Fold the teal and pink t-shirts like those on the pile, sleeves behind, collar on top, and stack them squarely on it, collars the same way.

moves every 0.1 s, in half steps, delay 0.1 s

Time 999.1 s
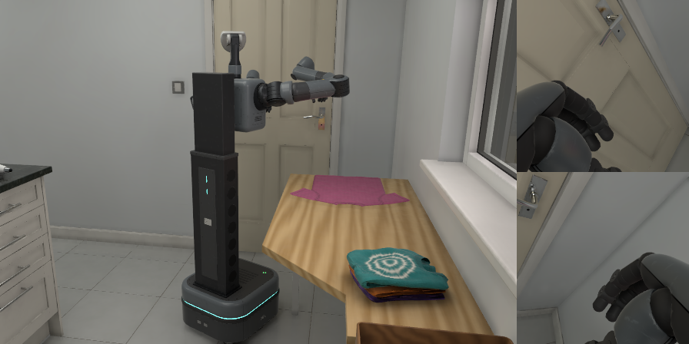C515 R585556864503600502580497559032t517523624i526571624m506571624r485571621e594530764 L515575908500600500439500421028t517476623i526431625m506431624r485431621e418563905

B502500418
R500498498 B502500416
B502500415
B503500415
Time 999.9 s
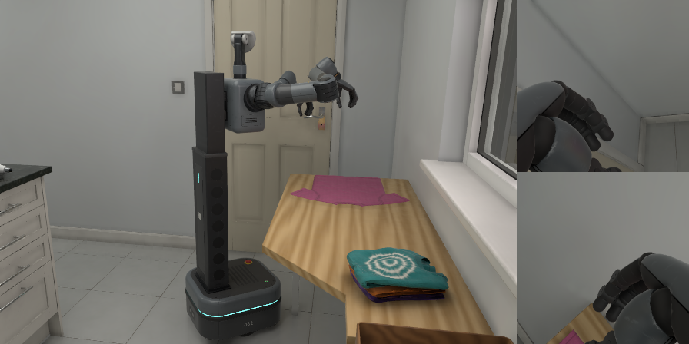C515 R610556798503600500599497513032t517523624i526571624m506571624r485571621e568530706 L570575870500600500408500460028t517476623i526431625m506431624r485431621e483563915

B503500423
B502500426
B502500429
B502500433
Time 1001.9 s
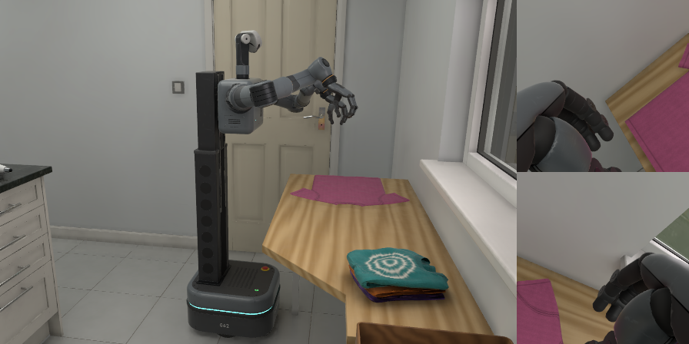C515 R592556715503600498589497454032t517523624i526571624m506571624r485571621e505530664 L600575798500600500402500520028t517476623i526431625m506431624r485431621e555563884

hold
R498514500 L498508500
R498530502 L496518501
R498542502 L494524501
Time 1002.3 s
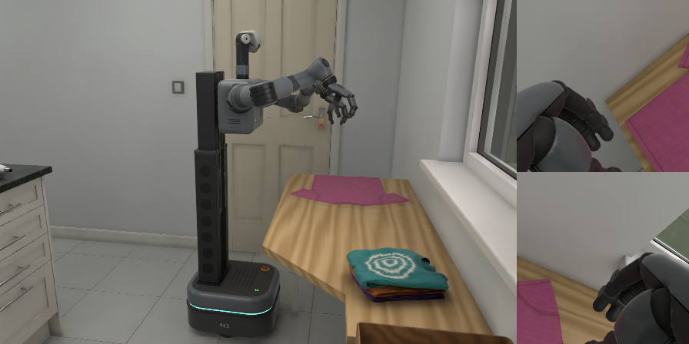C515 R592557715503600498589497454032t517523624i526571624m506571624r485571621e505531663 L600575797500600500402500520028t517476623i526431625m506431624r485431621e554563884

R496546503500502500500 L492528499
R492552503 L490534502500498500500
R491558506500502500500 L490536502
R487562506 L490540502
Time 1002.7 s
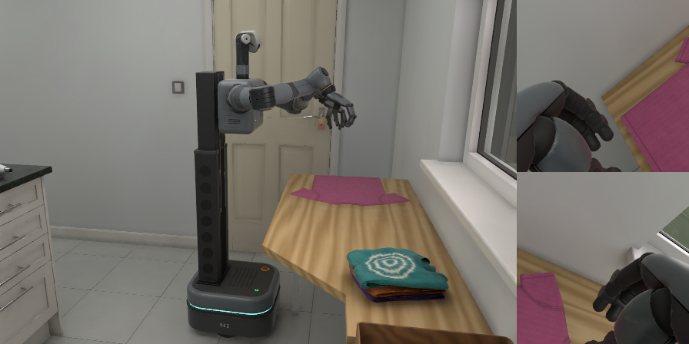C515 R591567716503600498588497453032t517523624i526571624m506571624r485571621e504534663 L598582798500600500402500519028t517476623i526431625m506431624r485431621e552566886

R485566507502502500500 L488542500
R483568507502504500500 L486546500500498500500
R479570510500504502500e496522499 L486548500e489510504
R475572510500504502500 L484550503e481514509
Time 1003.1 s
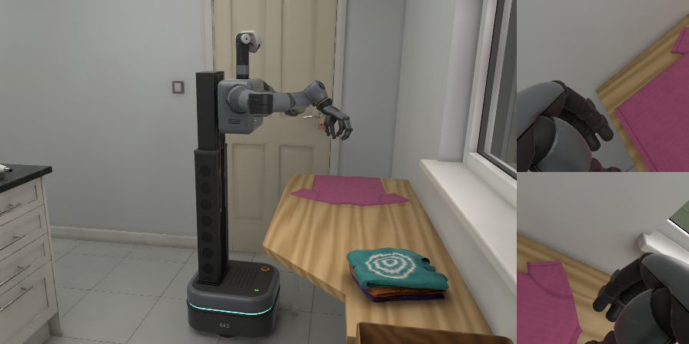C515 R588582717503600499587497451032t517523624i526571624m506571624r485571621e503540662 L596591798500600500402500518028t517476623i526431625m506431624r485431621e549569887

R475572510500504500500 L484550503e477518510
R472572513500504500500 L482552501e479518508
R470570513500504500500 L482554501
R468570514502506502500 L482554501
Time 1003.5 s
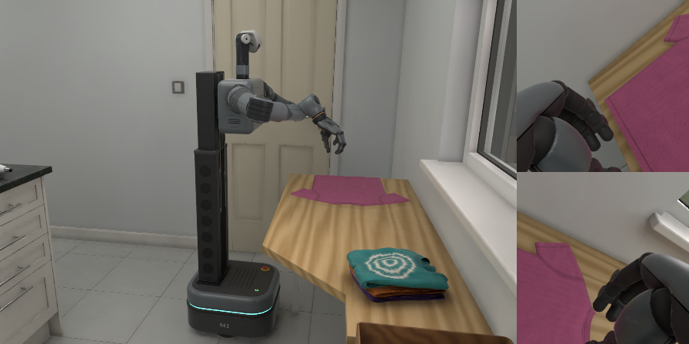C515 R582598719502600499586498448032t517523624i526571624m506571624r485571621e502546662 L592602798500600500402500518028t517476623i526431625m506431624r485431621e544573889

R464568514502506502500 L482552501
R458564517500506502500 L482552501
R453560520500506502500 L480550501498498500500
R449556521502506500500 L480548501
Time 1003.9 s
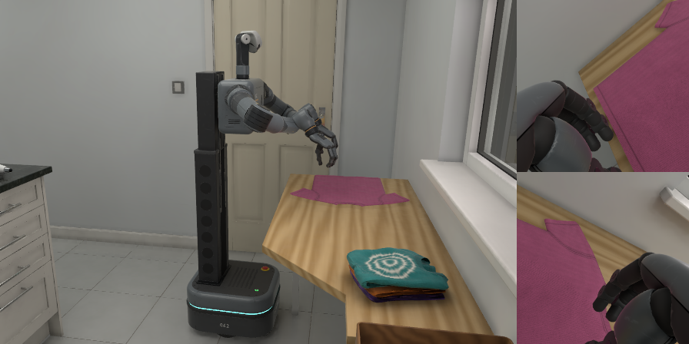C515 R574613723501600499583499445032t517523624i526571624m506571624r485571621e500554662 L589614798500600500402500518028t517476623i526431625m506431624r485431621e540577890

R449554519500508500500 L480548501
R452550518500508502500e495530507 L482546501
R454548518500506502500 L484544503
R458542517500504500500 L486540502
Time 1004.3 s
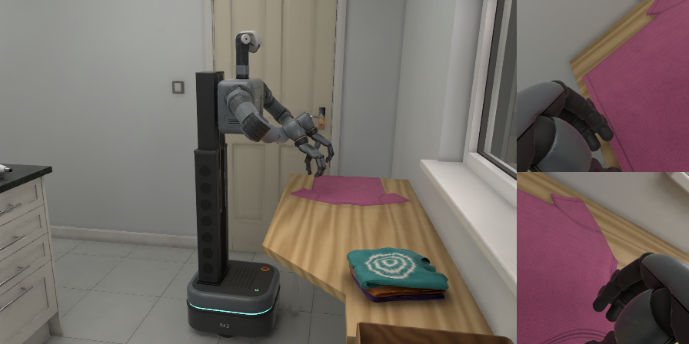C515 R563624727500600500580500440032t517523624i526571624m506571624r485571621e498562664 L584625798500600500402500518028t517476623i526431625m506431624r485431621e535581891

R460538515500504500500 L486536502e492506501
R464534512 L488532502
R468530512500502502500 L490528502
R471526509 L492524501
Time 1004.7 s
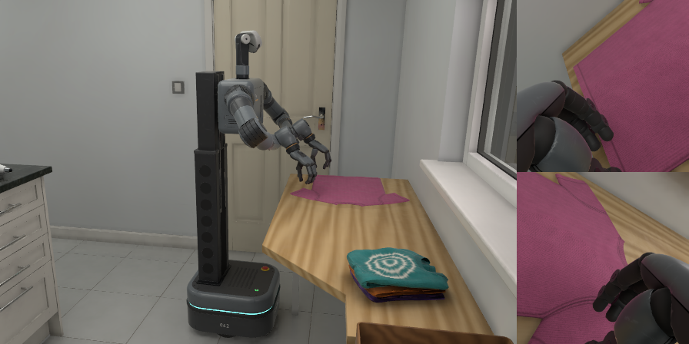C515 R554633730500600500579499438032t517523624i526571624m506571624r485571621e496568665 L582633799500600500402500518028t517476623i526431625m506431624r485431621e533583891

R477520508500502500500 L494522503
R487512504 L496512501
hold
hold
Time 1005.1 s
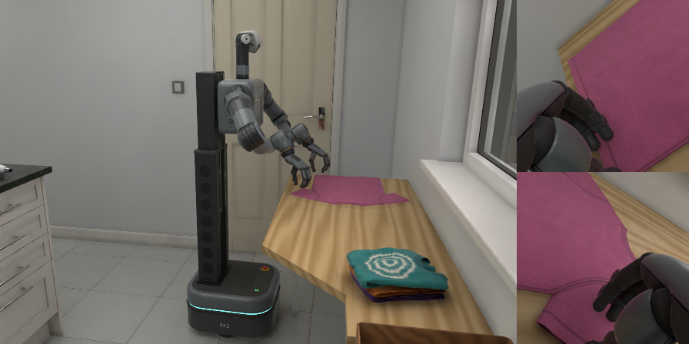C515 R549637732500600500578500437032t517523624i526571624m506571624r485571621e494572666 L580637799500600500402500518028t517476623i526431625m506431624r485431621e531584891

hold
R500504498500502500500 L502504500
R499510494 L502508500
R499516492502504500500 L500512502
R496518490e496496499 L500514502502500502500
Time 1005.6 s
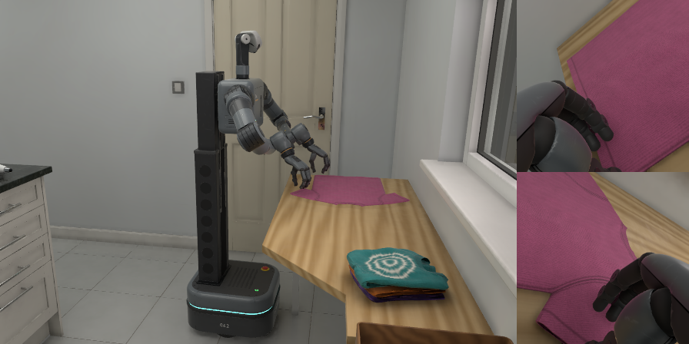C515 R549639731500600500577500436032t517523624i526571624m506571624r485571621e493572666 L581638799500600500402500518028t517476623i526431625m506431624r485431621e531584891

R496516490500504500500 L500514500
R499512492 L500510500
R499508496500502500500
L500502500
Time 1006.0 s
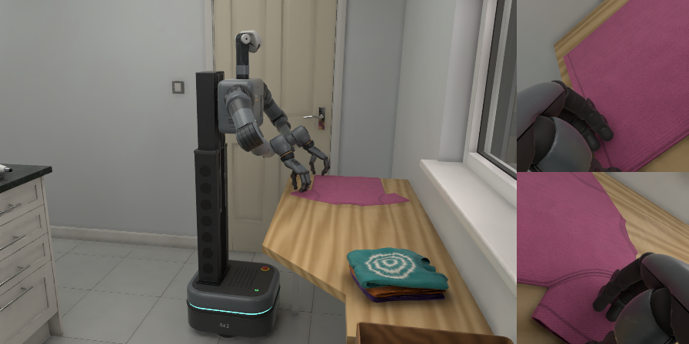C515 R548642729500600500575500434032t517523624i526571624m506571624r485571621e493572666 L581641799500600501402500518028t517476623i526431625m506431624r485431621e530585890

hold
L500500500
hold
R500502500 L500502500
R500504500 L500506500
R500506500 L498508500
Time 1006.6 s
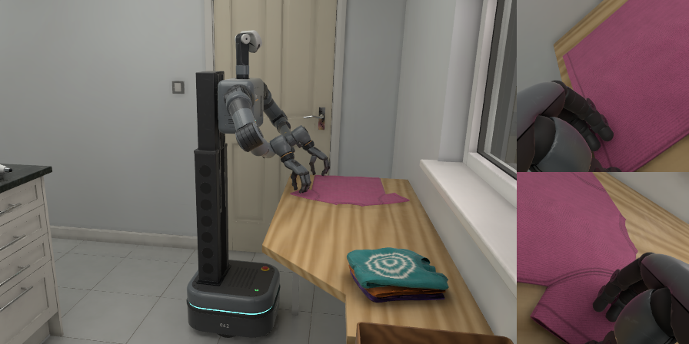C515 R548643729500600500575500434032t517523624i526571624m506571624r485571621e492572666 L581641799500600501402500518028t517476623i526431625m506431624r485431621e530585890

R500506500 L498506500
R500506500 L500506500
R500506500 L500506500
R500506500 L500506500
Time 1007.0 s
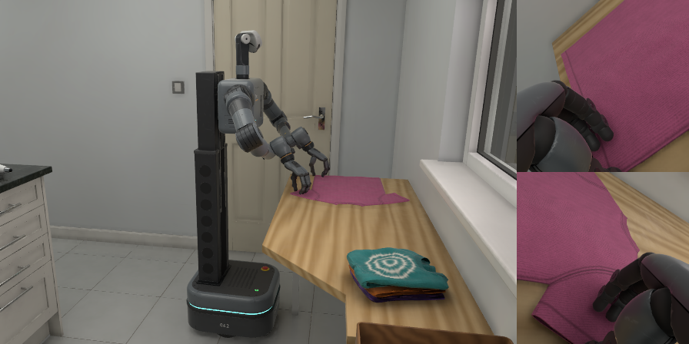C515 R548644729500600500575500434032t517523624i526571624m506571624r485571621e492572666 L581643799500600501402499518028t517476623i526431625m506431624r485431621e530586890

R500506500 L500508500
R500508500
Lm500499501
Rm500501501 L500506500
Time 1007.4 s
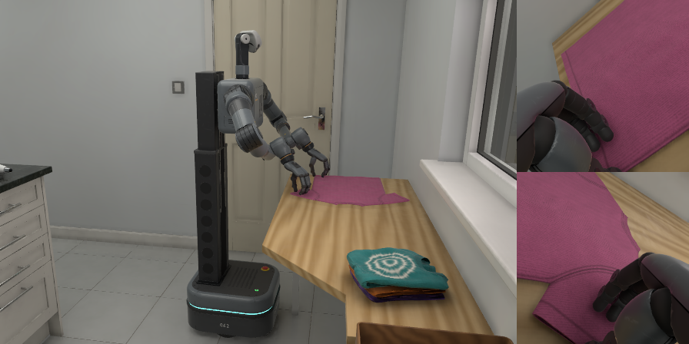C515 R548645729501600500575499434032t517523624i526571624m506571624r485571621e492573666 L581643799500600500402500518027t517476623i526431624m506432624r485431621e530586890

hold
Ri500500501 Lm500498501
Li500499501
Rt500501500m500500501r500499500 Lt500499500m500500501r500501500
Rt500503500i500498500r500495500 Lt500498500i500500501m500500501r500505500
R502506498t501515497i499492498m500496499r501494500 L502508500t501490498i500504499m500503499r501506500
R504506497t503528491i499484495m500492497r501494500 L504508499t500497500i500504500m500503500r500503500
R504506497t505538484i498477492m500488496 L504506499t500493499i500505499m500503500r500504500
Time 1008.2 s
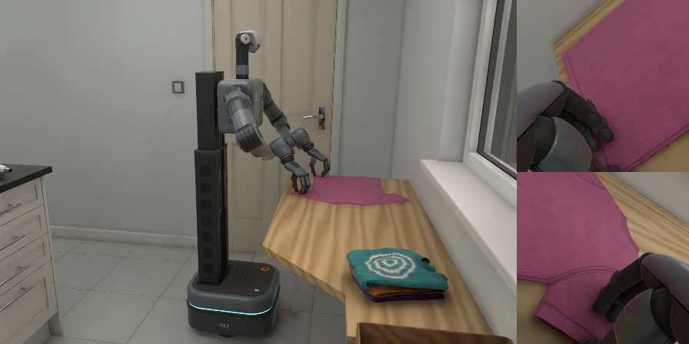C515 R548645729501600500575499434021t517530623i525567624m506569624r486566621e492573666 L581643799501600500402501518021t517471623i525433624m506433624r486435621e530586890

R504504497m500489497r500497500 L502506500t501484495i499511497m500505499r500503500
R504504497t503520490i499485495m500492498r500497500 L502506500t503469487i498519493m500509497r500504500
R504504497t503519490i499484494m500494499r500496500 L502506500t504467484i498520492m500511496r500504500
R503504495t504519490i499483494r500496500 L504504499t503477488m500509497
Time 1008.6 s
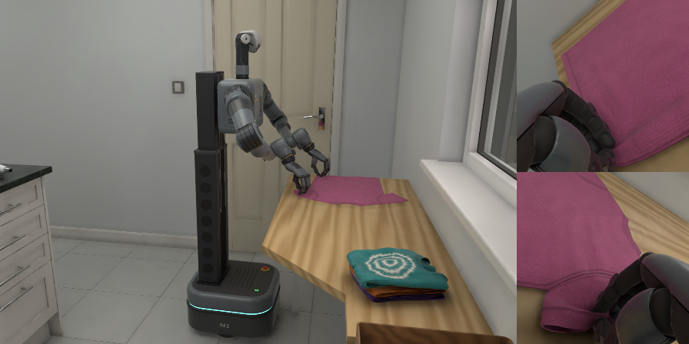C515 R549645728501600500575500434000t517546618i525560622m506559621r486562621e492573666 L582644799500600500402500518000t518456619i525442622m506441622r486439621e530586890

R503506495t504521489i498481493m500493498r500496500 L506504499t504478488i499517494m500507498r500503500
R505506495r500496500 L506506499t505477488m500507498r500503500
R505506495t504522488i498480492m500492497 Lt505477487i499518493m500508498r500504500
R505508493t505523487m500492497r500497500 L506508501t505475486i498518492m500508497r500504500
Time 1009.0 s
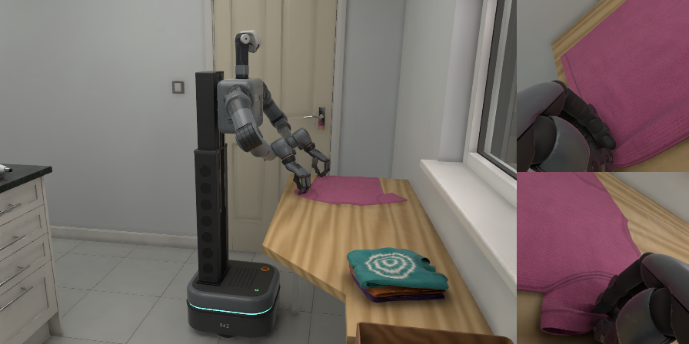C515 R550645728501600500575500434000t517546618i525559623m506558622r486558621e492572666 L582644799500600500402500518000t516455619i524444623m506443622r486443621e531586889

R505506493i498480491 Lt505474486i498519492m500509497r500504500
Rt505524487m500492497r500498500 L506508499
R503508495 Lt506473485
Ri498479491m500491497 L504508501t506472484i498519491m500510496r500502500
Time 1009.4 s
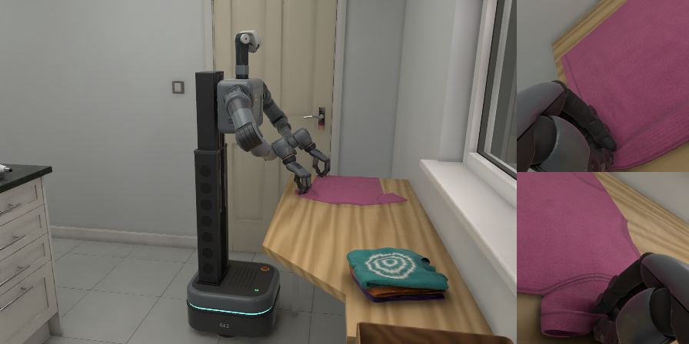C515 R550645727501600501575500434000t517546618i525558624m506557623r487555621e492572666 L583644799500600500402500518000t516456620i524446623m506445623r487447621e531586889

R501506496t505524487r500499500
Rt505525486m500491496 L502506502
Ri498478490m500491496r500498500 Lt506471484i498519491
Rt505526485 L502508502
Rm500490495 Li498520491r500501500
Lt506470483m500511495
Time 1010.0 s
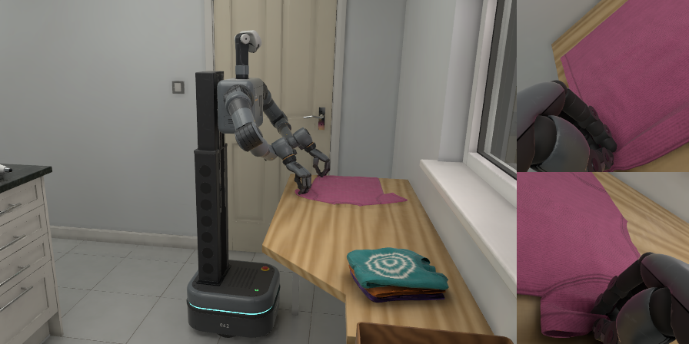C515 R551645727501600500575500434000t517546619i525558624m506557623r487553621e492572666 L583644799500600500402500518000t516456620i524446623m506445623r487448621e531586889

Li498520490
Rm500490496 Li498520490r500501500
Lm500511495
R504504497 L502506502t506469482i498521490r500501500
R506498497500498502500i498477490 L504504501
R510492496500496502500t505527485m500490495 L504502501500500502500
R512486498500496502500r500499500 L504500501m500512494r500501500
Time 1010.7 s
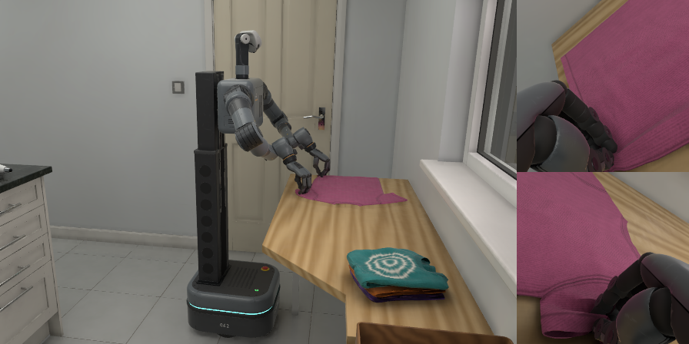C515 R551644727500600500576500434000t517546619i525558624m506556624r487553621e492571666 L583643799500600500402500518000t516456621i524447624m506446624r487450621e531586889

R512482500500494502500i498477489 L506496501500500502500
R512480500500494502500t505527484i498476489m500489495 L506494501501498504500t507468481i498521489
R516480497501494504500r500499500 L506492501
R518478497501492504500t505528484 L506490499501500504500
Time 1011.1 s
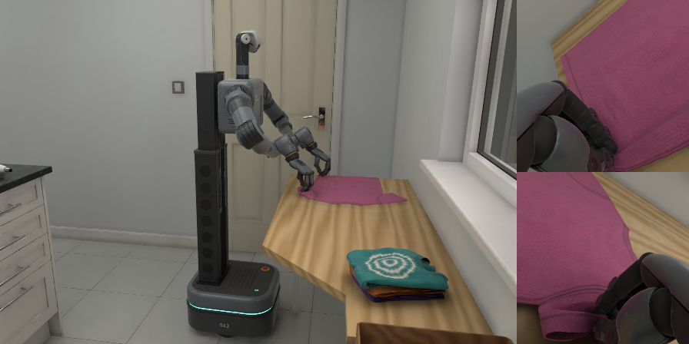C515 R553641727499600501578501437000t517547620i524558625m506557624r487552621e493569665 L584643799498600500402498517000t516456621i524447624m506446624r487451621e532586889

R518476497503490504500 L506490499
R520476497503488504500 L508488499501500506500
R524476496503488504500i498475488m500488494r500499500 L508488499501500506500
R526474496503486504500 L508488499501500506500
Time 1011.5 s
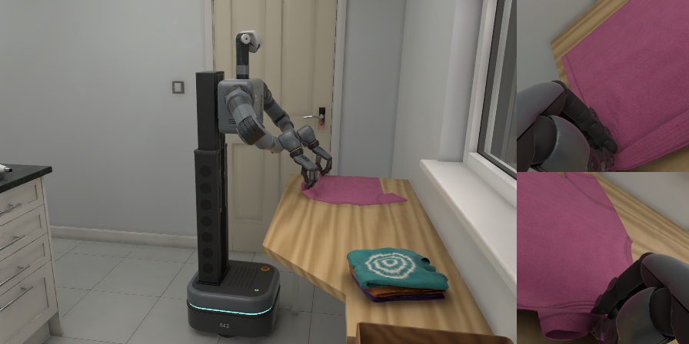C515 R558636726496600502582505443000t517547620i524558625m506557624r487551621e494564663 L586640799494600501402494517000t516456621i524447624m506446624r487451621e534585888

R528472495503484506500 L510490498501500508500
R530472495505484507500 L512490498501500508500
R533470492506482509500e511460494 L514490498504500510500
R537468494504478510500e513458494 L514488498504500511500t507468482
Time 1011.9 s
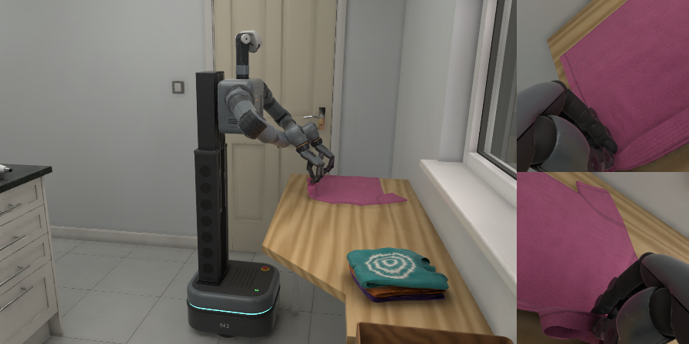C515 R563630725491599504588510453000t517547620i524558625m506557624r487550621e495558662 L588638798489599502402489517000t516456621i524447624m506446624r487451621e537584887

R539470493504476511500 L516488497502500512500
R543470492506474513500 L516490497502500514500
R543476492506474513500 L516492497502500514500t507468481r500501500
R543484491504476513500 L516494497502502514500m500513494
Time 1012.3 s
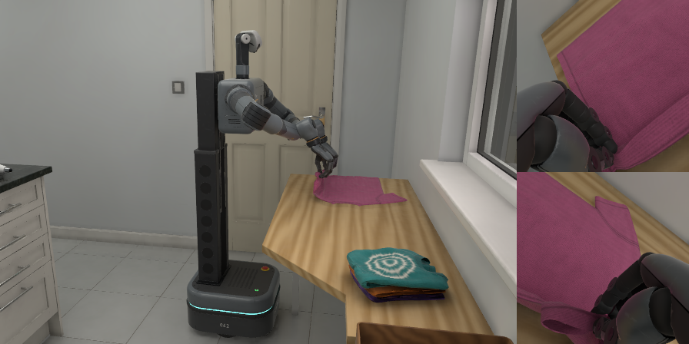C515 R572623724481598505593520470000t517547620i524558625m506557624r487550621e499550661 L591635798480598504404479517000t516455621i524447624m506445624r487451621e541582885

R541496491503476516500 L516498497505500515500
R541504493502476514500 L516502497505500515500
R541514493502476514500 L516504497502500514500i498522489
R541520493500476514500 L516504497502500514500
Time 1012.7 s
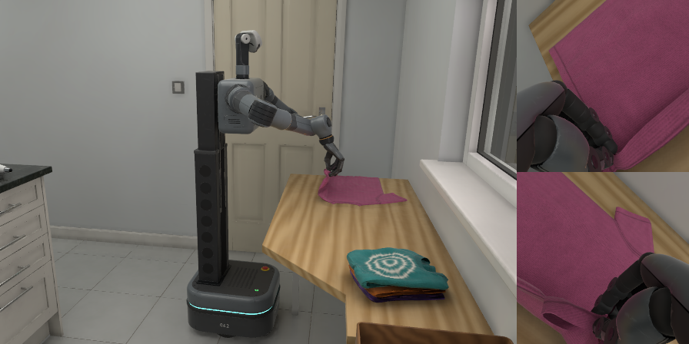C515 R581622722470595503594531489000t517547620i524558625m506557624r487550621e505548663 L593635797468595506407468516000t515455621i524448624m506446625r487452621e546582881

R539524493500478514500 L514504498502500514500t507468481m500513493
R537528494500478514500 L514506498502500514500t507471483
R534528494500480512500 L514508498502500514500m500514493
R532526495498484513500 L511506496502500512500
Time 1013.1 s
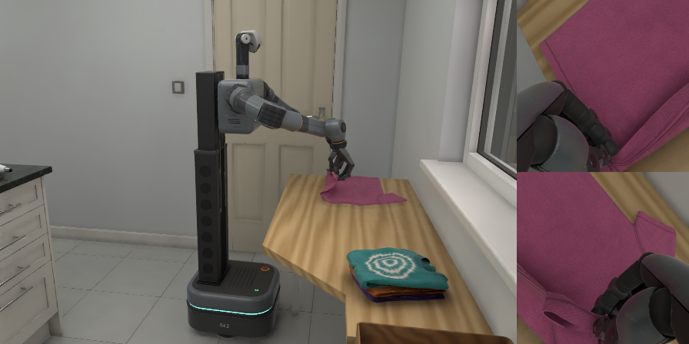C515 R589627721459591498591541505000t517547620i524558625m506557624r487550621e515551668 L596636797458591507411458515000t515452620i524449624m506445625r487452621e549581877

R530524495498486511500 L510504498502500510500
R526522496497486509500 L510504498501500508500i498521489
R524520496497488507500 L510506498501500508500
R524518496499490506500 L510506498503500508500t508471482
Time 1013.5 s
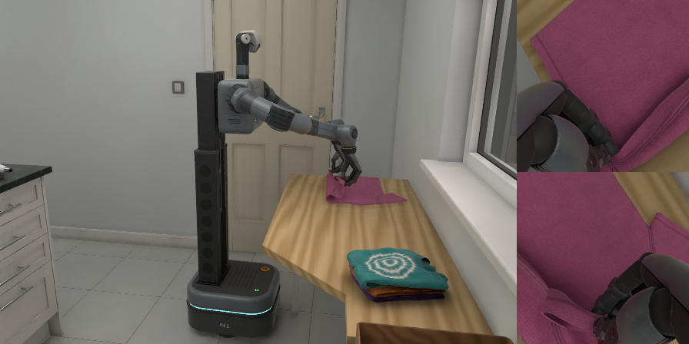C515 R595632719452587492586549515000t517547620i524558625m506557624r487550621e523555674 L599637796451587508415450515000t515452620i524449624m506445626r487452621e552581874

R521520494499490506500 L510506498503502506500
R519518495499490506500 L508506499501502504500
R517516495497492507500 L506508499501500504500
R514514498497494505500 L506506499501500504500
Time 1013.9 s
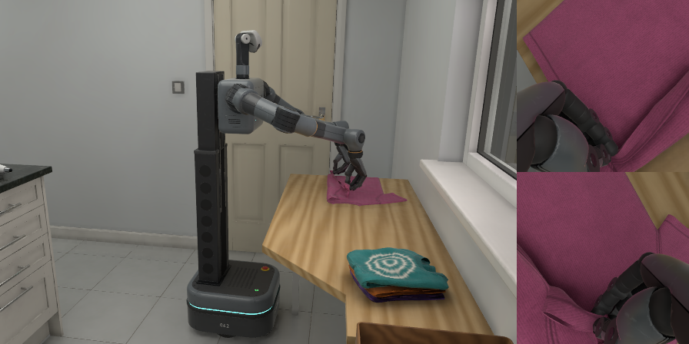C515 R600636718448584487582554521000t517548620i524558625m506557624r487550621e528557679 L601638796447584510417446515000t515452620i524449624m506445626r487452621e554581871

R512514500499494504500 L506506499501500504500
R512514498 L506504499501500504500
R510512496498496502500 L504504499
R508510499498496502500 L504504499500500502500
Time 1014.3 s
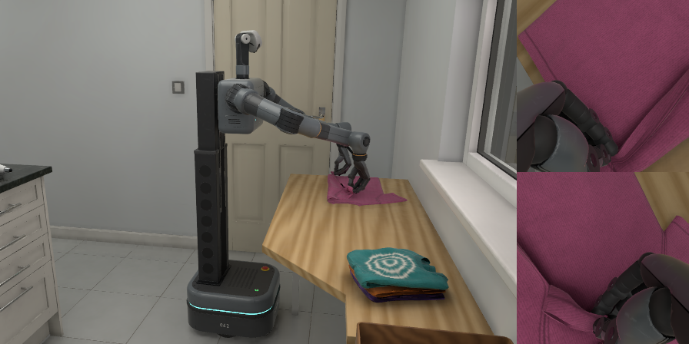C515 R603639718445582484579557524000t516548620i524558625m506557624r487550621e532559684 L602639796444582510419443514000t515452620i524449624m506445626r487452621e555581869

R506506499
hold
hold
hold
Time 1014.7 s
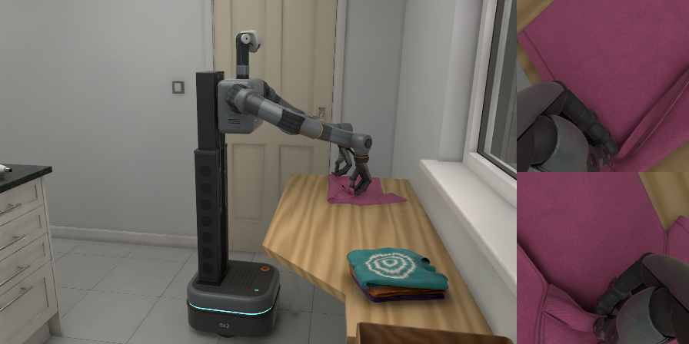C515 R604641717445582482578558525000t517548620i524558625m506557624r487550621e534560686 L602640796443582510420442514000t515452620i524449624m506445626r487452621e555581868

hold
R496500501 L504500499
R492500501 L508500499
R488498502e494494491 L512500498
R486498502e496488490 L514500498
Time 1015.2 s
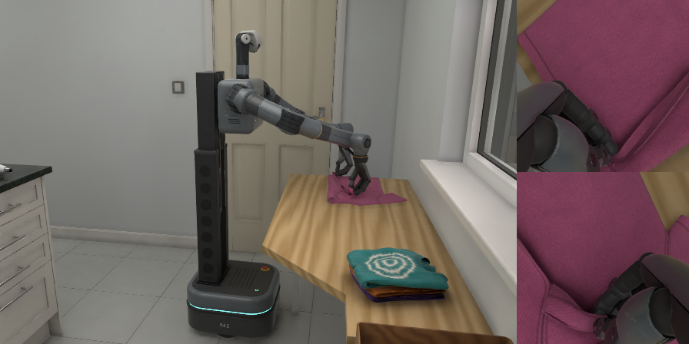C515 R603641718445582482578558525000t517548620i524558625m506557624r487550621e533560685 L603640796443582510420442514000t515452620i524449624m506445626r487452621e556581867

R488498502e492496491 L513498496
R492498501e493498493 L510498498500500498500
L504500499
hold
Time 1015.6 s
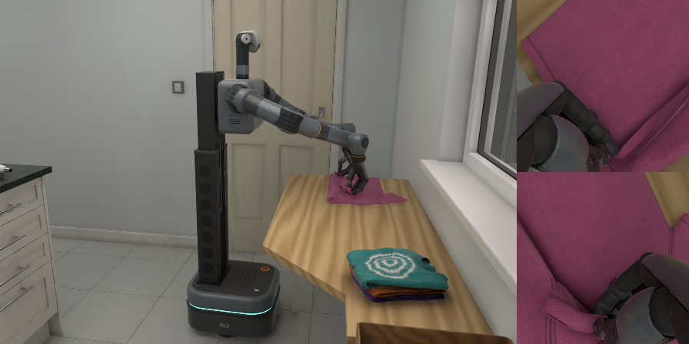C515 R601641718445582482578558525000t516548620i524558625m506557624r487550621e532558683 L606640795444582510419443514000t515452620i524449624m506445626r487452621e557581866

L500500500
hold
Lt507472483
R500498500502500498500t504519490i498481492m500491496r500502500 L500500500500500498500t506480489i499515492m500510494r500498500
R500498502503500495500t502502500i499492497m500497499r499506500 L500498500499500496500t503496499i500504498m500504497r500495500
R500500502503502493500t500486503i500502499m500504500r499511500 L500498500499500494500t502514503i501491501m500494499r499491500
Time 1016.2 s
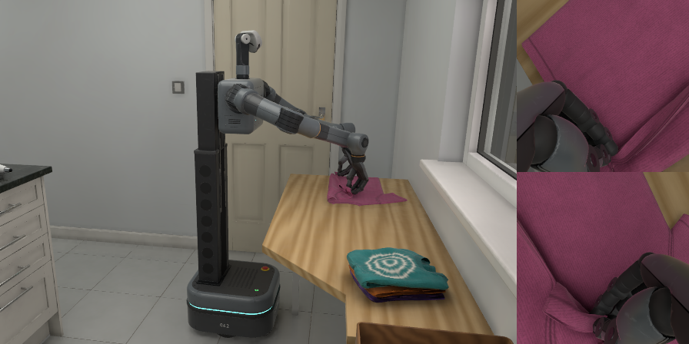C515 R601640718446582483578557525000t516547620i524558625m506557624r487551621e532558683 L606640795444583510419444514000t515452620i524448624m506445626r487451621e557581866

R502500500503502491500t500487504i500501500m500502500r499507500 L502498500499500492500t502511503i500496500m500499499r499493500
R504498499503500491500t500481503i501506499m500507499r499509500 L504498499499500492500t502516503i501492501m500493500r499492500
R507498503503500491500t500491501i500503500m500503500r500502500 L504498499499500492500t501506501i500498500m500498500r500496500
R509498503503502491500t500493500i501506500m500506500r499506500 L504498499498500490500t500508500i501493500m500493500r499492500e500494510
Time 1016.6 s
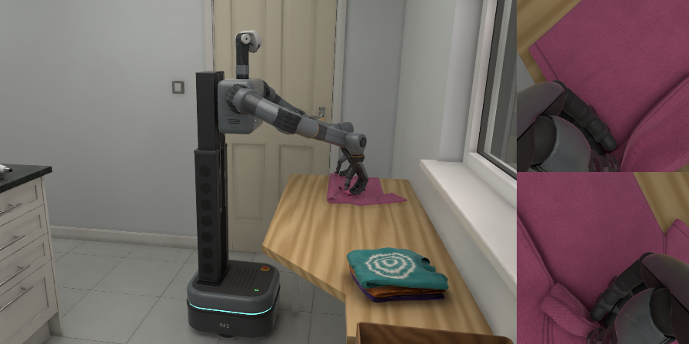C515 R602640718451586485582551526013t517532624i525561624m506561624r486562621e529558681 L607639795449586509416448515007t517465624i525441625m506441625r486442621e556581867

R509498503503500491500t500499500i500502501m500502501r500502500 L506498499498500490500t500501500i500498500m500499500r500497500
R513498504502500489500t500497500i500505500m500504500r500505500 L512498498498500490500t500507500i501493500m500494500r499493500
R517498503502500487500t500498500i500502500 L516498497498500488500t500502500i500498500m500498500r500498500
R519498505504500487500t500497500i500503500m500504500r500504500 L520498497498500488500t500506500i501494500m500494500r499494500
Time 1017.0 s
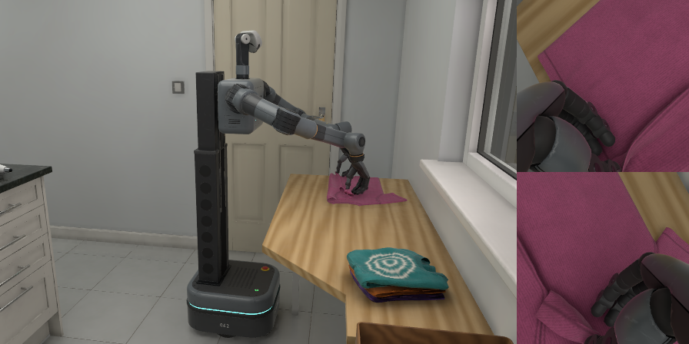C515 R605640719457590487586545526021t517528624i525565625m506565624r486566621e528559680 L609639795456589508412455516017t517470624i525436625m506436624r486436621e556580869

R521498504504500487500m500502500r500502500 L522496496496500487500t500502500i500498500m500498500r500498500
R523496504504500487500t500497500i500503500m500503500r500502500 L521496494496500487500t500504500i500496500m500496500r500496500
R523494504505500485500 L522496496498500486500
R523492502505500485500t500498500i500502500m500502500r500502500 L522492496497500484500
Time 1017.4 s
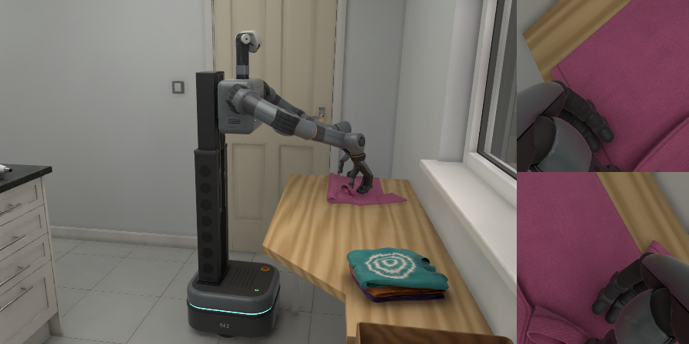C515 R610640720466594490589535528027t516525624i525568625m506569624r485569621e528560679 L614639794465593506408464517025t517474624i525432625m506432625r486432621e555581869

R520488499504500485500t500498500i500502500m500502500r500502500 L519486495497500484500
R520484499504500485500i500502500 L519482495497500484500
R518482499505500485500r500501500 L520482497497500484500
R512488500502500489500 L512488498496500490500
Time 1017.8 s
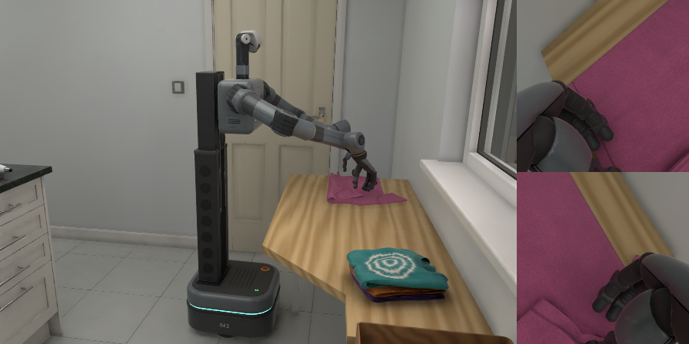C515 R615637721477597493593524529031t516523623i526571625m506571624r485571621e526560678 L619636793477597505404476517028t517475623i526431625m506431625r485431621e555580870

L504496499
hold
R500500500
hold
hold
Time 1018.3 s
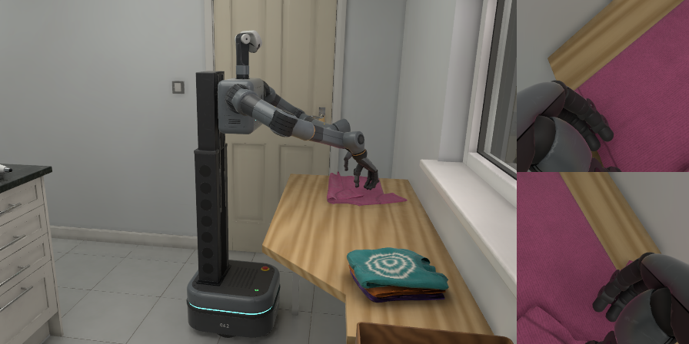C515 R616636720480598494593521529032t516523623i526571625m506571624r485571621e525560677 L621635792479598504404479518028t517475623i526431625m506431625r485431621e555580870

R502498500 L500498500
R512494498502500498500 L510496498499500496500
R523488494503500493500 L520492497499500492500
R535486490503500491500 L530490495498500490500
R544486486503500491500 L535490494498498490500
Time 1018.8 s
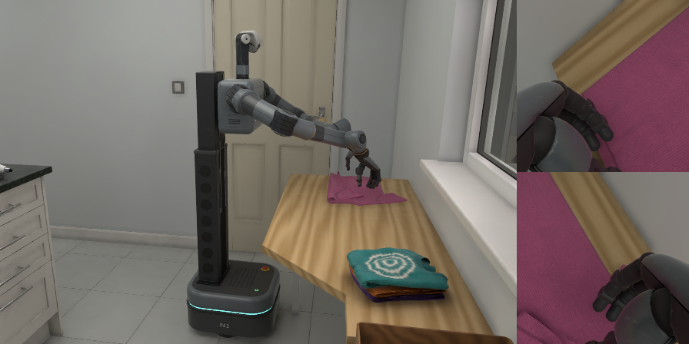C515 R620634720483598495594518529032t516523623i526571625m506571624r485571621e526560678 L624633792483598503403483518028t517475623i526431625m506431625r485431621e555580870

R551488487504498489500 L541492491498500488500
R554492486504498489500e522496521 L545494490498500488500
R558496482502500489500 L549498489498500488500
R562500481502500489500 L551502489498500490500
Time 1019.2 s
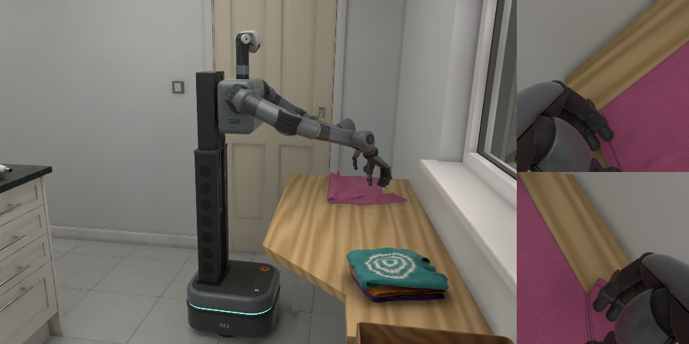C515 R632632717491600498595510530032t516523623i526571625m506571624r485571621e530560682 L633632790491600502402491517028t517475623i526431625m506431625r485431621e557580866

R560508483502498489500 L549508489498500490500
R558516484501498492500 L547516492498500490500
R552522483501498494500 L543520492499500492500e512498474
R546522486501500494500 L537522494499500494500
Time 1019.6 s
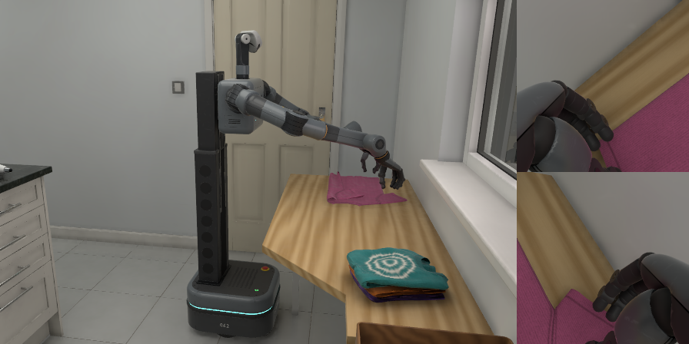C515 R645635713496600500595503532032t516523623i526571625m506571624r485571621e537562692 L645634788498600501402498518028t517475623i526431625m506431625r485431621e560580860

R534520488501500494500 L528518495
R527514489 L519514495
R517510491e536490593 L513510496498500498500
R506508499e523490565 L508504499
